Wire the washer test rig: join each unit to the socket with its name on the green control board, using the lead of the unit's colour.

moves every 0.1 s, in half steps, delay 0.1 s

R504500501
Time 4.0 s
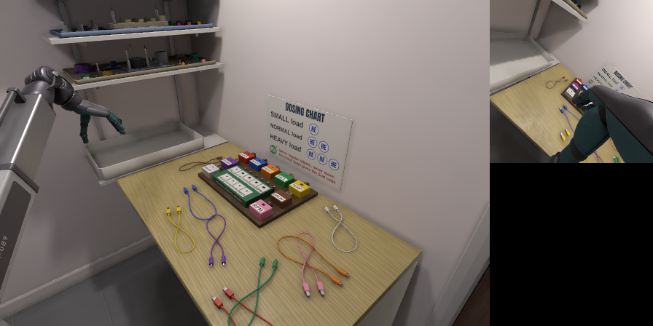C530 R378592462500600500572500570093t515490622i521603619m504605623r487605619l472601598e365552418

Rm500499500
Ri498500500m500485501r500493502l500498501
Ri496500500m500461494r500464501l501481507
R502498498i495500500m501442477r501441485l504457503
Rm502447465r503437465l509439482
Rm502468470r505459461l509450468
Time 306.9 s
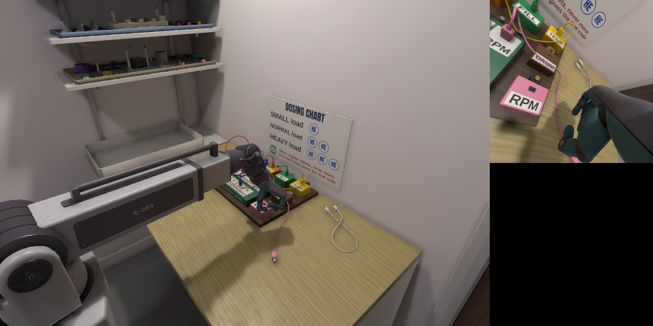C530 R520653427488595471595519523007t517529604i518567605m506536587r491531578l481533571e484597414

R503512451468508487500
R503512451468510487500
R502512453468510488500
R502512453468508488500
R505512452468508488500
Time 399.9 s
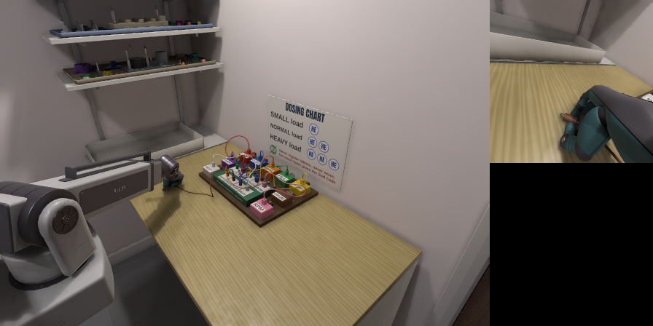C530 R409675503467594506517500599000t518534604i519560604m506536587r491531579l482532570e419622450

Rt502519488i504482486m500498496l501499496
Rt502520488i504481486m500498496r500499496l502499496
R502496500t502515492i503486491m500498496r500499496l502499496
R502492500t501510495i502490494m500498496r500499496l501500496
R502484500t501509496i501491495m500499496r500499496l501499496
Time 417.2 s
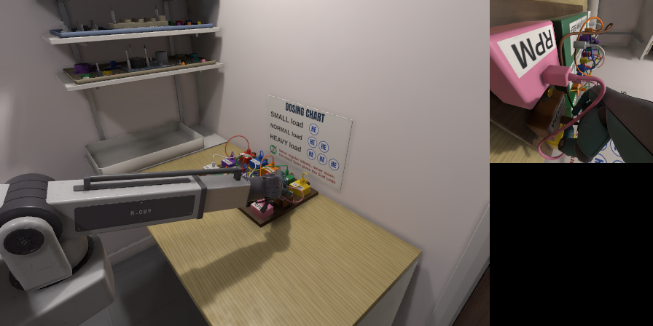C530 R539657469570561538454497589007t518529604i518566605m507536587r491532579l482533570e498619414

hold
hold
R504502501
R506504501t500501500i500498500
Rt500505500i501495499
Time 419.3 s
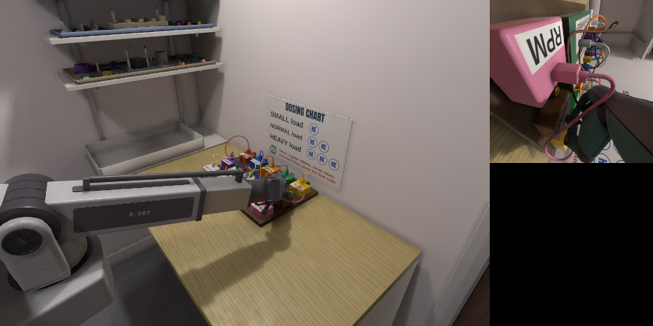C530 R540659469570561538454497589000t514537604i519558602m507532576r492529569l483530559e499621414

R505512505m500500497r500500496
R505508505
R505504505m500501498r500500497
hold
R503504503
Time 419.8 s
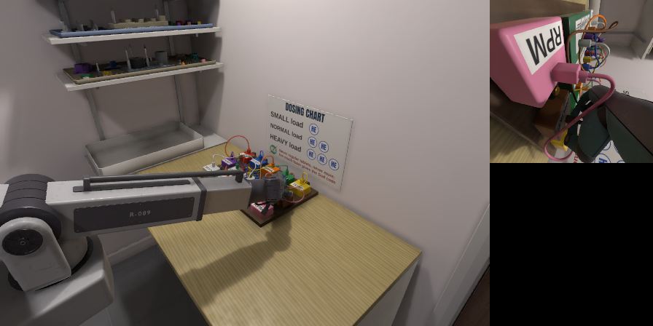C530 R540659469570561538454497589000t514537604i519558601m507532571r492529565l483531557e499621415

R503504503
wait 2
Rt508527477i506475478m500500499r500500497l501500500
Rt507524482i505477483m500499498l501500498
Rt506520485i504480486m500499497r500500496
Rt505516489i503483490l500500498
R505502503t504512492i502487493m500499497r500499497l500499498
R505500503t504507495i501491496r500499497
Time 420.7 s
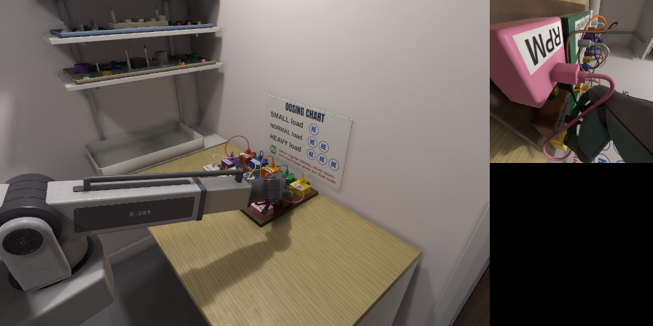C530 R540659469570561538454497589000t514537604i520557602m507532568r492528562l483531554e499621414

R505498503t503504497i500494498m501500500r500500499l501500500
R505498503t502503497i500495499m500501502r500501501l501501502
R505498503t502503497m500502503r499502502l501501504
Rt502502497i501496499m499501505r499502502l500500506
Rt502502498m500501506r499501503l500500506
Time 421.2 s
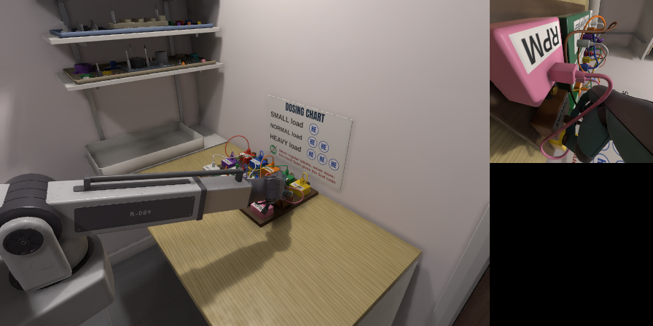C530 R540659469570561538454497589000t516536605i519558603m507532569r492529563l483531555e499620414

Rm500501506r500501504l500500506
Rt501502498m500501506r500500503l501500506
Ri500497499r500500503
Rt501502498m500501504l500500504
Rr500500501
R503502503m500501503r500500501l500501503
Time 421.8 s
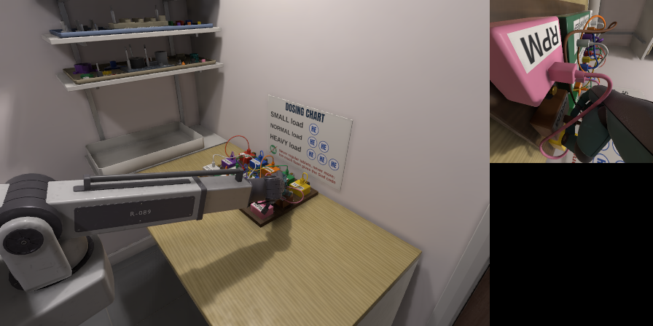C530 R540659469570560538454497589000t517535605i519558603m507534578r492530571l483531563e499620414

R503506503
R503508503
R505508503t501501498i500497500
R505508503r499500500l501500501
Rt501500499i500500501m499500502r499501501l500500502
Rt501497500i499505502m499501503r499501503
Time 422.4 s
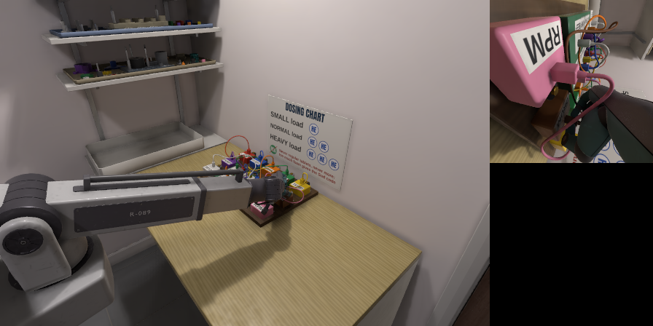C530 R540659469570561538454497589000t516535604i519558603m507534580r492530572l483531565e499621415

Rt501494501i499508502r500501503l500501502
Rt500494500i498508502m500501503r500501503l500501502
Rt500496500i499505501m500501505r500501503l500501502
Rt500499499m500502506r500501504l500501502
Rl500501502
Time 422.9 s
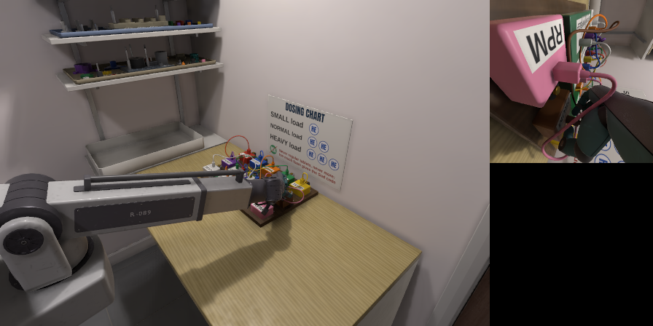C530 R540660469570560538454497589007t517529604i518566605m506535582r491531576l482532567e499621415

R504502501m500503506r500501503l500500503
R500500500m500503506
R495496497
R487486493i500499500m499502504
R482478488m500500499r500500499
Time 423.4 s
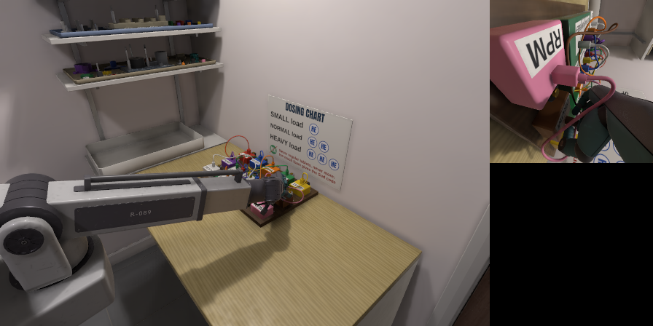C530 R539659469570560538454497589009t517529604i518567605m507538589r491532580l482532571e498621414

R481472483m500499498r500499499
R482468479m500498497
R486466478m500499498r500499499
R488466479
R489462477
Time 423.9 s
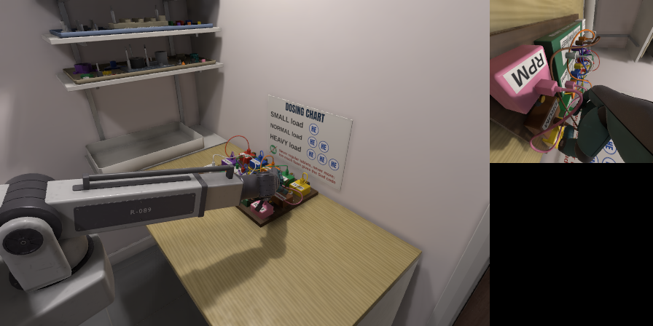C530 R534651464570561538454497589007t517529604i518566605m506536587r491531579l482532571e493614410

R487456475
R486448472
R484442472
R480442481499500496500
R476444497496498491500t500499500i500502500
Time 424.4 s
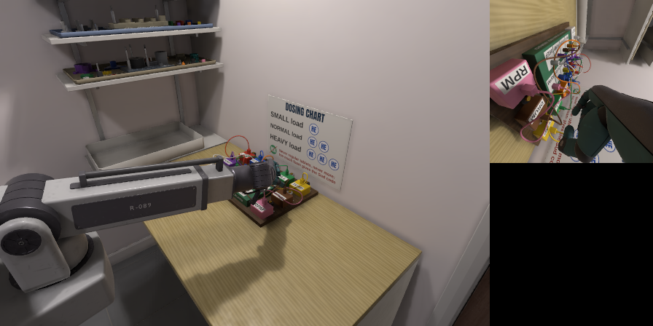C530 R530638457570560538454497589007t517529604i518566605m506537587r491531579l482532571e489603403

R471450520493494484500t500495500i499505500
R464456541493492478500t499492502i499509500
R461460555492490473500t499491502i499510500
R459460560490490471500
R459462560490490471500
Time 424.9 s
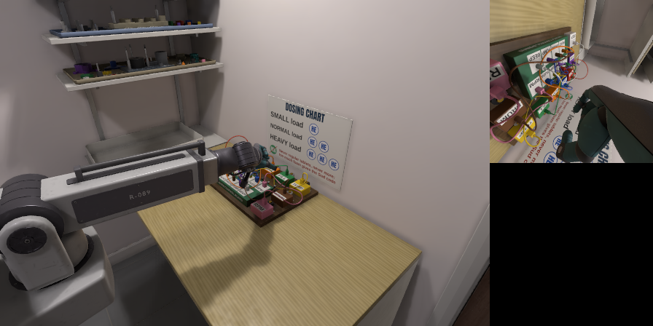C530 R521625465578550539449512585020t516521606i517575606m506537587r491531579l482532571e478593408

R459460560490490471500
R460464557490490471500
R466468550493492476500
R477478536495494485500
R487486522496496491500
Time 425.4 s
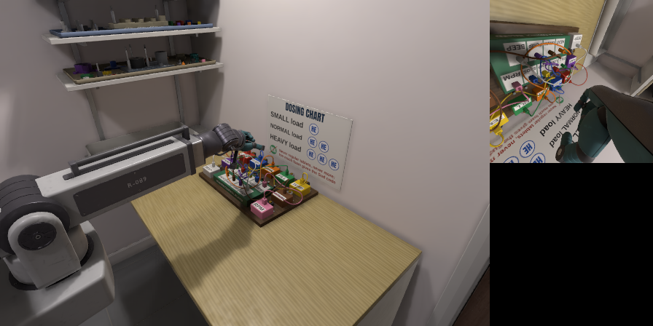C530 R511615480585534541448532579023t516519606i517578605m506537587r491531579l482532571e466587421

R496494509499498496500
R499498504500498498500
hold
hold
hold
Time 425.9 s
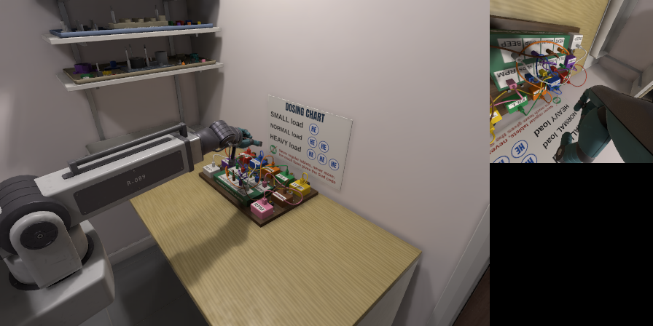C530 R510613482585531542448535578023t516519606i517578605m506537587r491531579l482532571e464586423

hold
hold
hold
hold
hold
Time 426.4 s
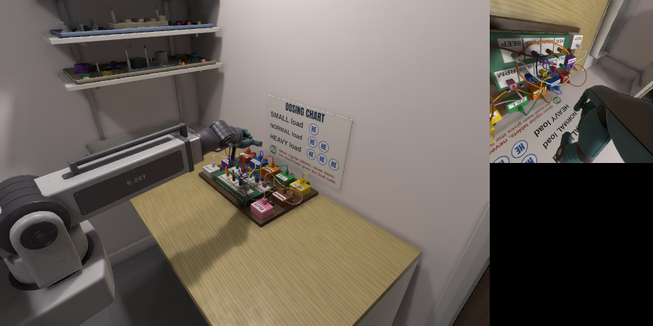C530 R510614482585531542448535578023t516519606i517578605m506537587r491531579l482532571e465586423

hold
hold
hold
hold
hold
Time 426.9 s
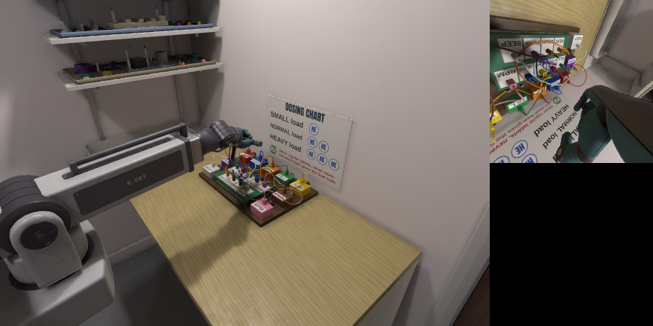C530 R510614482585531542448535578023t516519606i517578605m506537587r491531579l482532571e465586423

done
